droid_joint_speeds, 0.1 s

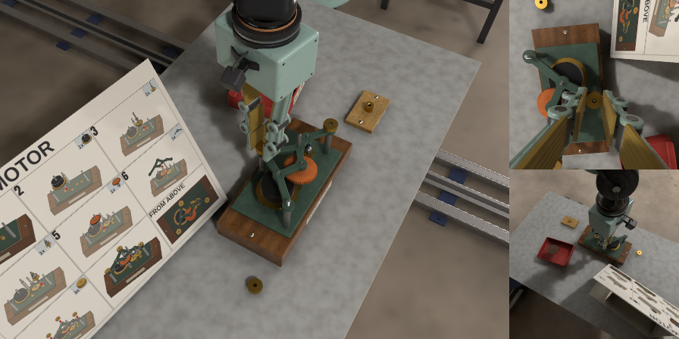R joints -21 45 91 0 44 34, 826 305 143, 0 0 -100, -23 -97 0, 24. Torso joints 155. Camera 1309 573 834, -50 -30 -81, -51 86 0

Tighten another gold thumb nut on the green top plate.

[0.00, -0.01, 0.00, -0.01, 0.00, 1.55, 0.92, 0.000]
